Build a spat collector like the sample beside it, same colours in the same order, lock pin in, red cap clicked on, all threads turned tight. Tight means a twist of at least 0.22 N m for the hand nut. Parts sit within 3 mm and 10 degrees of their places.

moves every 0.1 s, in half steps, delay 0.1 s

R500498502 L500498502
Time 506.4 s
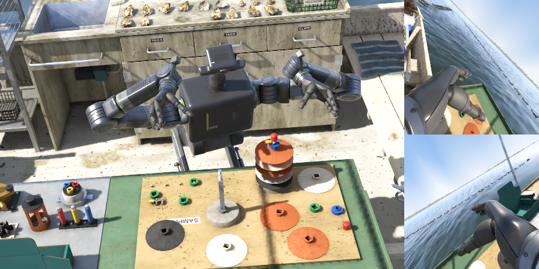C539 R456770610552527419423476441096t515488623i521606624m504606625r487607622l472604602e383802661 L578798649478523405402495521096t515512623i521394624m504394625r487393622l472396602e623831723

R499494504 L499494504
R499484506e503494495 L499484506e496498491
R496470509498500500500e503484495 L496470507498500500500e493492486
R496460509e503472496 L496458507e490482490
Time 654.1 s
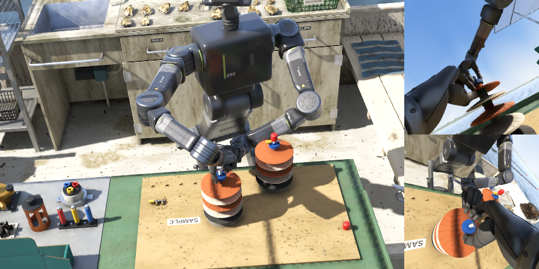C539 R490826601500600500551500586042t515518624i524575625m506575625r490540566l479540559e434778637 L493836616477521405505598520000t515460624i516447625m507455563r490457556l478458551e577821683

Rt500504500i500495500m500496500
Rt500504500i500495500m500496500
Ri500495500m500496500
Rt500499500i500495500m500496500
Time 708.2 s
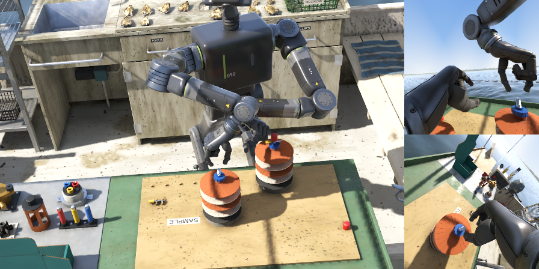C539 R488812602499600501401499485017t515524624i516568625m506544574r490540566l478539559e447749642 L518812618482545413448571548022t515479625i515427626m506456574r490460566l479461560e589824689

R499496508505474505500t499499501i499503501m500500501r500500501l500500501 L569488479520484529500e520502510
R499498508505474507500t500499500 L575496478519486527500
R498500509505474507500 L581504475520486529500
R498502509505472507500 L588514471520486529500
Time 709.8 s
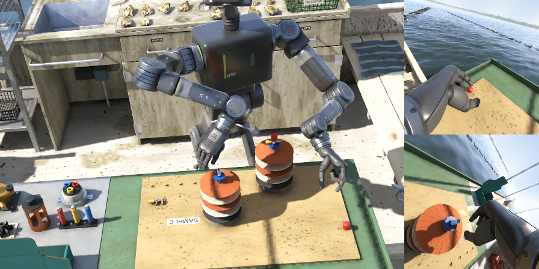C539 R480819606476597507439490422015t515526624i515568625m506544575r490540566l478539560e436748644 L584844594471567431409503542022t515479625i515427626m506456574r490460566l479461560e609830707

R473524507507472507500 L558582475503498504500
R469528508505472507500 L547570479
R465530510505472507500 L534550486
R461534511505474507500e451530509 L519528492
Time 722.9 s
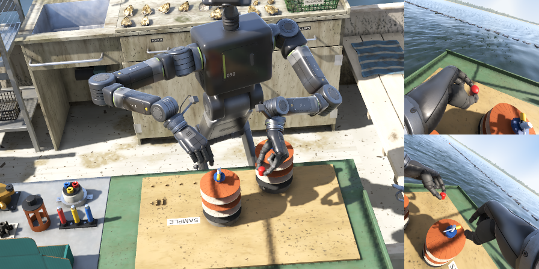C539 R480807599531595490555474421011t515529624i515565626m507543574r490540566l478539560e389777670 L523818598441568456440500580008t515468624i516435626m506455563r490457556l478458551e591819687

R488492510516528479500 L393476518498518500500e447470469
R490490510516528479500 L397486515498516502500e459448467
R490494510514526479500 L408494511500514502500t502488497e469434467
R492494510514526479500 L430500509500512500500e477440474
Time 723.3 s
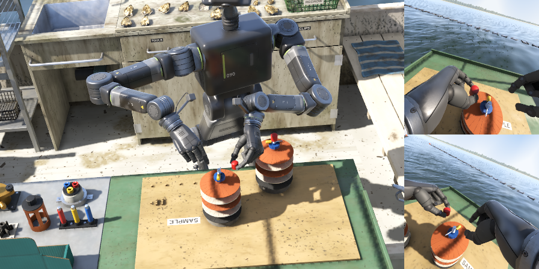C539 R477806601543590494535477409011t515529624i515565626m507543574r490540566l478539560e386778674 L501814601436567463451500587008t515468624i516435626m506455563r490457556l478458551e581812680

R492494510516526479500 L452500505500508500500e483456483
R494494509516528479500 L478500504500504500500e490476492
R496494509516528479500
R496494509516528479500
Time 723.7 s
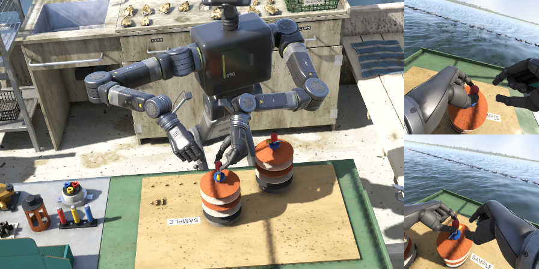C539 R475805602555583494515483403011t515529624i515565626m507543574r490540566l478539560e384780678 L489814602434567467456500590008t516468625i516435626m506455563r490457556l478458551e578803676

R497494507514526479500
R499496506515524481500
R499496506515524481500
R499496506512520486500
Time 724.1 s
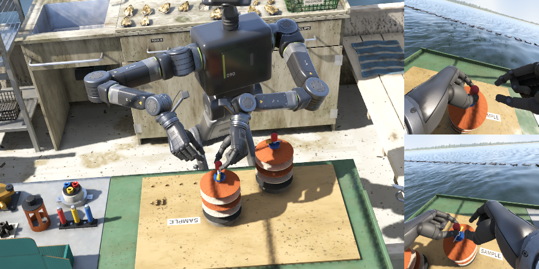C539 R475804603565575492495493400011t515529624i515565626m507543574r490540566l478539560e383780680 L490814602434567468456500590008t516468625i516435626m506455563r490457556l478458551e578803676

R501496506506514491500
R503496504503506495500
hold
hold
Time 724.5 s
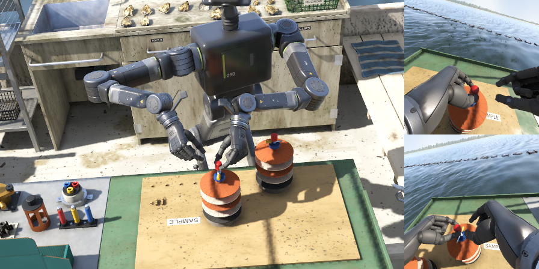C539 R475804603570571489484500401011t515529624i515565626m507543574r490540566l478539560e383781680 L490814602434567468456500590008t516468625i516435626m506455563r490457556l478458551e578803676

hold
Rt500505500i501493500 L501502506e502496500
R504498501 L501508508498502500500e506494499
R516504501t500505500i501493500 L501512508e508490499
R532508498t500505500i501493500 L501512504e504492499
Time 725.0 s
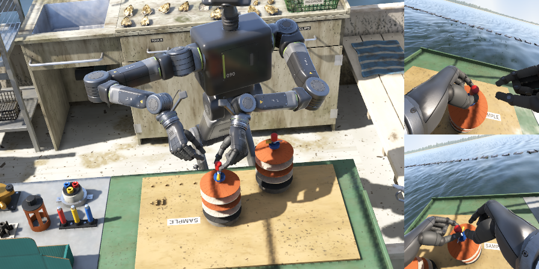C539 R475804603570571489484500401005t515532624i516561626m507543575r490540566l478539560e383781680 L489815602434567468456500590008t516468625i516435626m506455563r490457556l478458551e579802676

R546514496t500504500i501493500 L500510502e502488498
R552518494t500504500i501493499 L502512502e502488498
R546522496t500505500
R536524497t500505500
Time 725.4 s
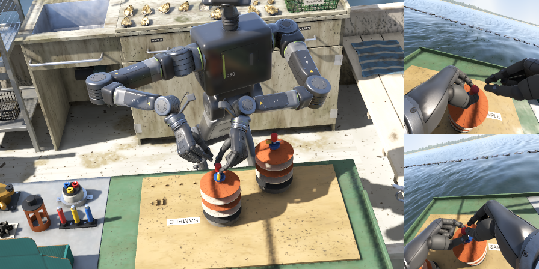C539 R483807602570571489484500401000t515537624i517553626m507543575r490540566l478539560e386779674 L490818602433567468456500590008t516468625i516435626m506455563r490457556l478458551e581800676

R520526500t500505500
R509526502t500503499i500498500m499500499
R503520504t500503499l501500499
R501516504t500505498i500496499m500500498r500500499
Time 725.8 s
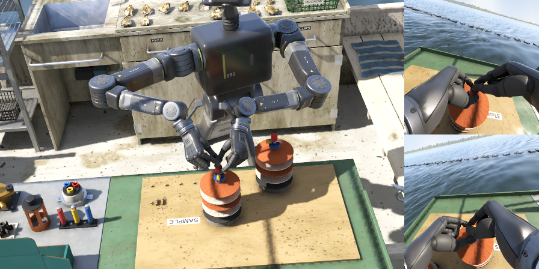C539 R487812601570571489484500401000t515539625i517551626m506543574r490540566l478539560e389779670 L490819602433567468457500590008t516468625i516435626m506455563r490457556l478458551e581800676

R500514502i501492497m500500497r500500497l501500497
R500516502t500509497i502489496
R500522502500500502500m500500497r500500497l500500497
R500526502m500500497r500500497l500501498
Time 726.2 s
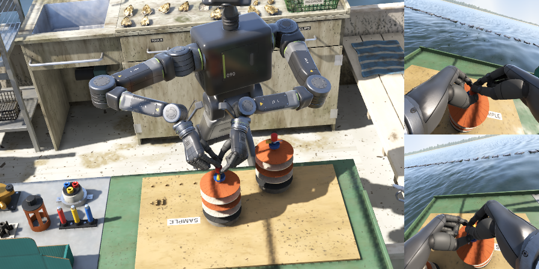C539 R488814601571570489485500401000t517538625i517550625m506543571r490540563l479539557e389780670 L489819603433567468457500590008t515468625i516434626m506455563r490457556l478458551e581800676

R500530502r500501498
R500534502i500493498m500500498r500501498l500501499
Rt497510496i501489495m500501498l500501498
R495526505t497511496i501487495m500501498r499501498
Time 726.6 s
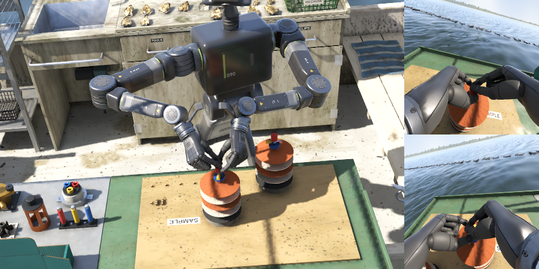C539 R488815601571569488485498401000t519539625i518550625m506543568r490541561l479540555e389780670 L489819603433567468457500590008t515468625i516434626m506455563r490457556l478458551e580800676

R495514505t497513496i502487495m500500497r499501498l500501498 L502496500
R495500505
R493484505t497514495i501487494m500500497r500501498l500501498
R491464504t495506498i495499499m500501500r500500499l501500500
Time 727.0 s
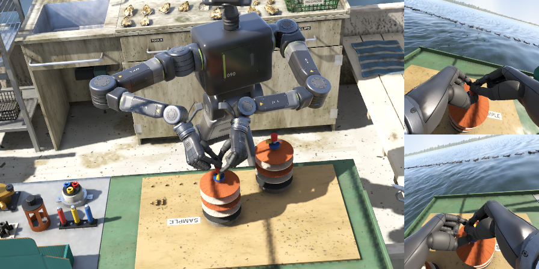C539 R488815601570570489485499401000t520538625i522548625m506544565r490542559l478541553e389780670 L489819603433567468457500590008t515468625i516435626m506455563r490457556l478458551e580800676

R473454507t496506498m500500503r500499502l501499502 Le500490498
R457454512t500513496i494493497m500500503r500499502l501499502 L503494504
R454466513i499489496m500500499r500501500l500500499 Le504480497
R465476510r500501498 L501496504
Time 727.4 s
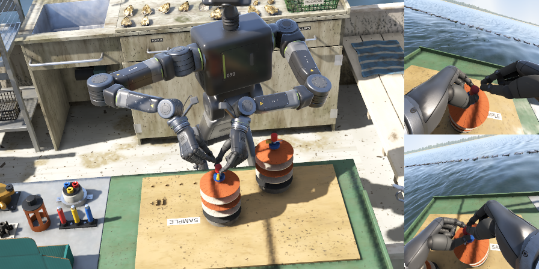C539 R482808602570571489484500401000t514540624i517550625m506544567r490541559l479541554e386780674 L489818602433567468457500590008t516468625i516435626m506455563r490457556l478458551e581799676

R483486505t503509497i502491497m500500497r500501497 L502496502e499484496
Rt502504499i500497499m500500501r500499500l500500501 Le500488498
Rt502502499i500499500m500499504r500499503l501499503
Rt502502499i500501500m500499506r500499505l501499504
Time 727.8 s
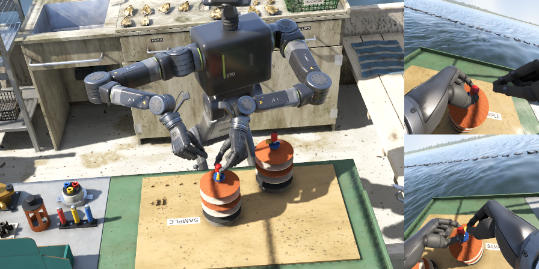C539 R477805603570571489485500401000t513540625i517549625m506544564r490542557l478541552e384781678 L489818602433567468457500590008t516468625i516435626m506455563r490457556l478458551e582796676

Rt502503499i501499500m500500505r500499505l501499504
Rm500500503
Rm500500502
Rt501505498i500497499m500500501
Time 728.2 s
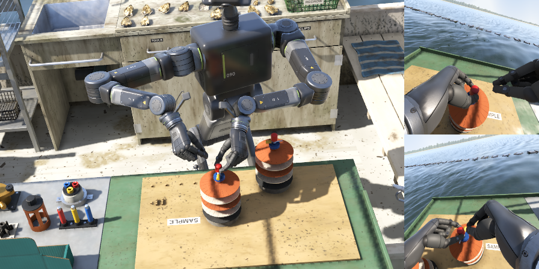C539 R477805603570571489485500401000t514538625i518550625m506544571r490541563l479540557e384780678 L490818602433567468457500590008t516468625i516435626m506455563r490457556l478458551e582795676

Rm500500499r500500499l500500499 L501494504
Rm500500498r500501498 L501484504498500498500
Rm500500497l500500498 L499476504e495474495
Rr500501498
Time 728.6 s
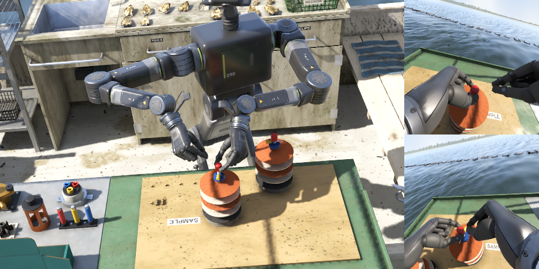C539 R477805603570571489485500401000t513539624i517550625m506544570r490541562l479540556e384780678 L489816603434567467457501590008t516468625i516435626m506455563r490457556l478458551e582795676

Rr500500499 L501492504500500498500
hold
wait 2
Ri501498499
R507500503 L502500502
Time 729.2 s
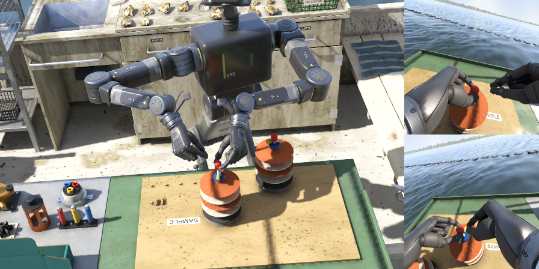C539 R477805603570571489485500401000t513539624i517550625m506544568r490541561l479540555e384780678 L489815603435568467457502590008t516468625i516435626m506455563r490457556l478458551e581792675

R520504500 L502502502500498502500e500496500
R534510498 L502506502e498490498
R544514496t501503499i500497499 L502510502e502486500
R544520496 L502512502e498490498
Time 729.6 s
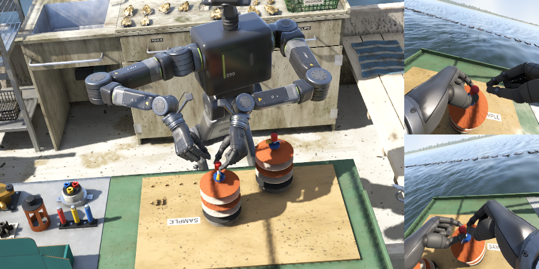C539 R481806602570571489485500401000t514540624i518551625m506544568r490541561l479540555e385780675 L489816603434568467456501590008t516468625i516435626m506455563r490457556l478458551e582791675

R532524498 L502512502
R516526501e508496490 L503508504
R505522503 L501504504
R503518504
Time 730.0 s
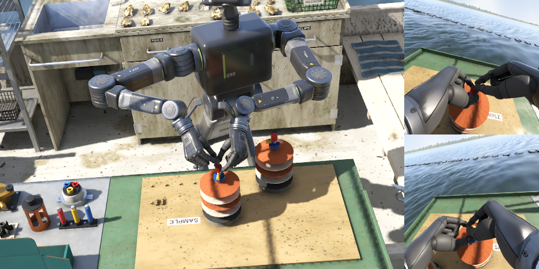C539 R487811601570571489485500401000t514539624i518551625m506544568r490541561l479540555e389779670 L490818602434568467456501590008t516468625i516435626m506455563r490457556l478458551e582790675

R501516504
R500514502t501504499i501494498
R500518502t500508498i501491497
R500522502m500500499r500500499
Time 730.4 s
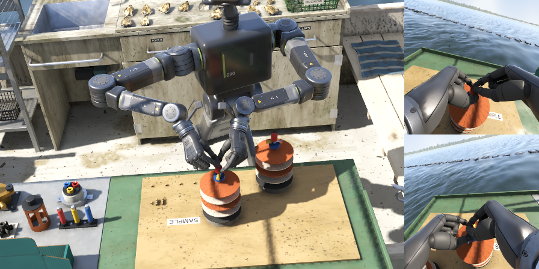C539 R487814602570570489485499401000t515538624i518550625m506544568r490541561l479540555e389779670 L489819603434568467456501590008t516468625i516434626m506455563r490457556l478458551e582790675

R502526502i501491497l500501499
R500532500
R500536500
R498536500
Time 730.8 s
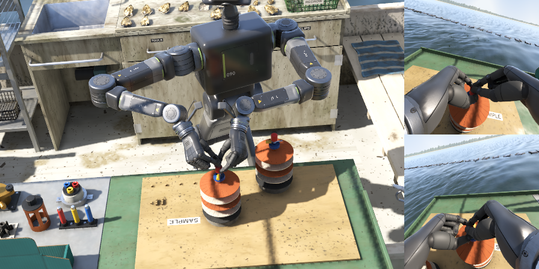C539 R487814602571569488485499401000t518537625i520548625m506544568r490541560l478541554e389780670 L489819603434568467456501590008t515468625i516434626m506455563r490457556l478458551e582790675

Rt498511497i499490496 L502496500t503490497i501514496
Rt498513496i499489495m500501499r500501499l501500499
Rt498514496i499488495m500501498r500501498
Rt499515495i501487494m500500497l500501498
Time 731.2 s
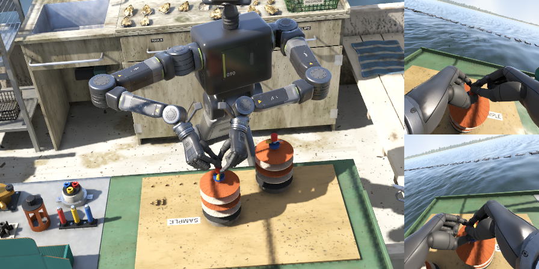C539 R488815602572569488485498401000t517537625i519549625m506544567r490541560l478541554e388780670 L489819603434568467456501590008t515468625i515434626m506455563r490457556l478458551e581791675

Rt500515495m500500497r499501497
R495540505
R497542505
R497542505
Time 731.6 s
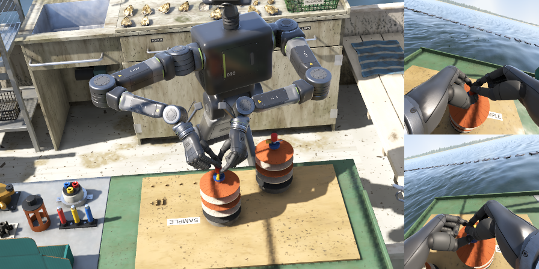C539 R488814601572569487485497401000t517537625i518548625m506544564r490543557l478542552e388780670 L489819603434568467456501590008t515468625i515434626m506455563r490457556l478458551e581790675

hold
hold
R497528505
R497512505
R497494505
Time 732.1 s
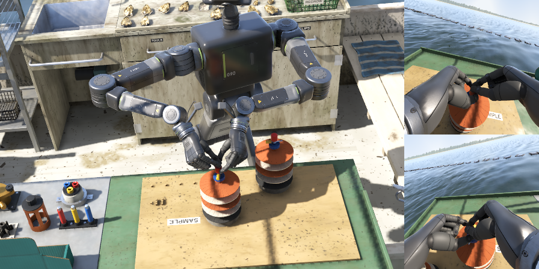C539 R488814601572569487485497401000t517537625i518548625m506544564r489543557l478542552e388780671 L489819603434568467456501590008t515468625i515434626m506455563r490457556l478458551e581791675

R493476505
R473460509 L504494501
R455452512i501491496m500501499l500500499 L503492504
R452460513
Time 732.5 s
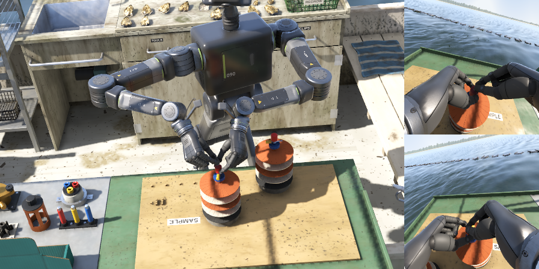C539 R485811602570571489485500401000t515538625i517548624m506544564r489543557l478542552e388779672 L489819602434568467456501590009t515469625i515436625m506455563r490457556l478458551e582790675

R463472511500500500500 L501490504t503487496i502512496
R483484507i502490496
hold
hold
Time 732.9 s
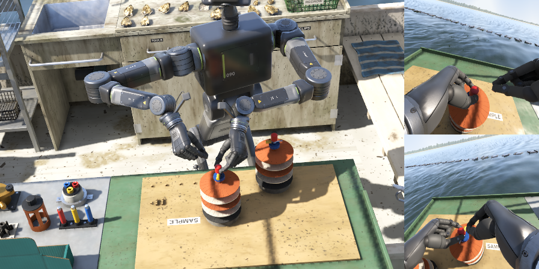C539 R477805603570571489484500401000t515539624i517549625m506545563r489543556l478542551e384780679 L489818602434568467456501590008t514469625i515436625m506455563r490457556l478458551e582790675

Rt501505499i501497499r500501499
R501498504i500497499m500499502r500500501l501500501
Rt501502499i499500500 Lt502494499i501506499
Rt500492500i499510502m500499505r500498503 Lt500501500i500501500
Rt500482500i498522501m500498508r500498506l501498506 Li500499500
Rt500479500i499524500m500499509r500499504l500498504 Lt500502500i500499500
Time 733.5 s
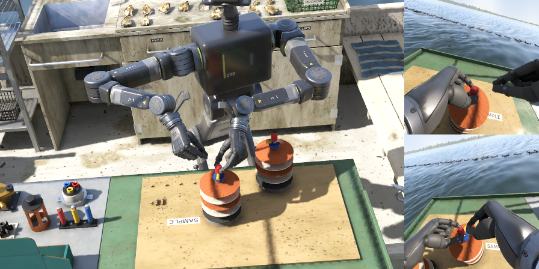C539 R477805603570571489484500401000t515538624i516552626m506544565r490542558l478542552e384780679 L489818602434567467456501590009t514470625i515435626m506455563r490457556l478458551e582790675

Ri499517499m500498504l500499503 Lt500502500i500498500
Rm500500502r500500502l500500502 Lt500503500i500497500
Rt500498500m500501501 Lt501509500i500492500m500501504r500502504l501502502
Rr500500502 Lt501510500i500492500m500501506r500501504l500501503
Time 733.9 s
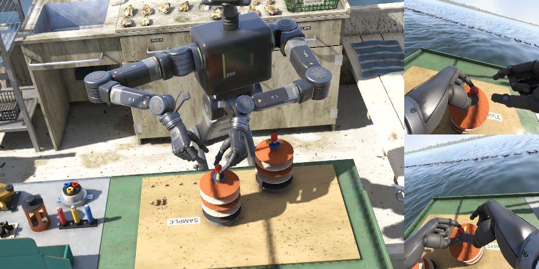C539 R477805603570571489484500401025t515518624i515575626m506542573r490541562l478540556e384780679 L489817602434567467456501590013t514472625i515433626m506455563r490457556l478458551e582790675

Ri500499500r500500502l500500502 Lm500500506r500502507l501502506
Rr500500502 Lm500500506r500500504l500501504
Lt500501500m500500506r500500504
Rr500499501l501499501 Lr500500502l500500502
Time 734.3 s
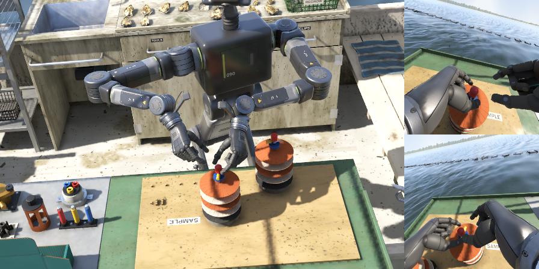C539 R477805603570571489484500401026t515518625i515575626m506544574r490541565l478540559e384780679 L489818602434568467456501590026t515482625i515425626m506456569r490459562l478460556e582790675

R494496503 L509494506r500500502
R481496506 L521486512r500500502
R457494512 L538478519l501500501
R434494516 L552470527r500501501
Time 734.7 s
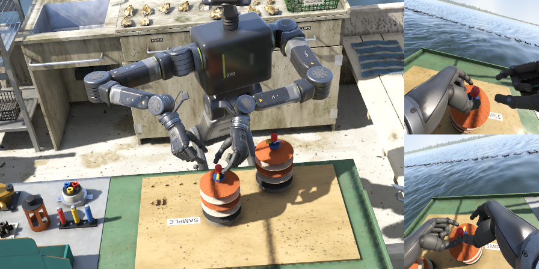C539 R476805603570571489485500401026t515518625i515575626m506544574r490540566l479539560e383781680 L491817603434568467456501590026t515482625i515425626m506456574r490459565l478460558e583790675

R420492521e475528572 L570470536r500501501l501500501e567480522
R416492520 L583472544e581480532
R428494517 L594478544e585484539
R449494511 L591482542e579492544
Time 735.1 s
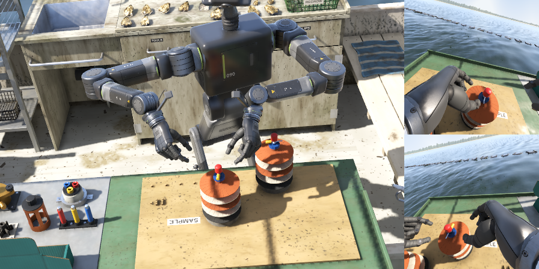C539 R461804606570570489484500401026t515518625i515575626m506544574r490540566l479539560e378785693 L504812610434567466456502590026t515482625i515424626m506456574r490460566l479460559e597787680

R471498507 L578488534l500501500e569494542
L553492525
R498500500 L531496515
R500498500 L514496508
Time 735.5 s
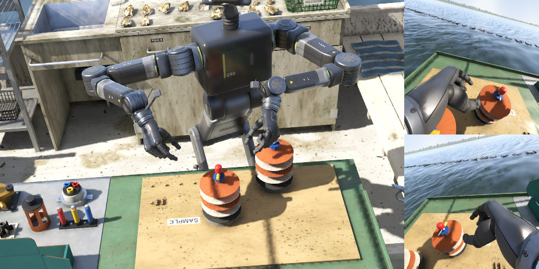C539 R453804608570571489485500401026t515518625i515575626m506544574r490540566l479539560e377787699 L519809617434567466456502590026t515482625i515424626m506456574r490460566l479461559e611785689

hold
hold
hold
hold
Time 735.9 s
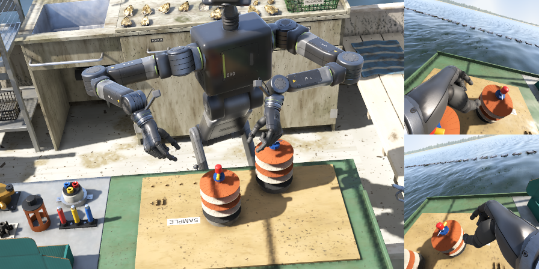C539 R453804608570571489484500401026t515518625i515575626m506544574r490540566l479539560e377787699 L520809617434568467456501590026t515482625i515424626m506456574r490460566l479461559e612785690

hold
L504500501
hold
hold
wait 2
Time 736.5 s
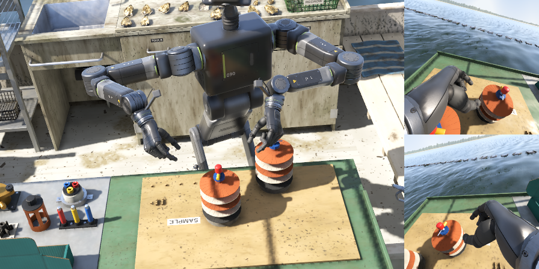C539 R453804608570571489484500401026t515518625i515575626m506544574r490540566l479539560e377787699 L521809617434568467456501590026t515482625i515424626m506456574r490460566l479461559e612786690

hold
hold
hold
hold
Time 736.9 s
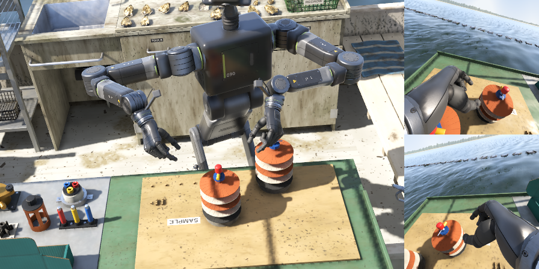C539 R453804608570571489484500401026t515518625i515575626m506544574r490540566l479539560e377787699 L521809617434568467456501590026t515482625i515424626m506456574r490460566l479461559e612786690

hold
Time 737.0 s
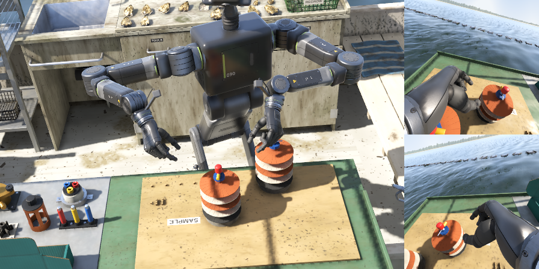C539 R453804608570571489484500401026t515518625i515575626m506544574r490540566l479539560e377787699 L521809617434568467456501590026t515482625i515424626m506456574r490460566l479461559e612786690

hold
hold
hold
hold
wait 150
done
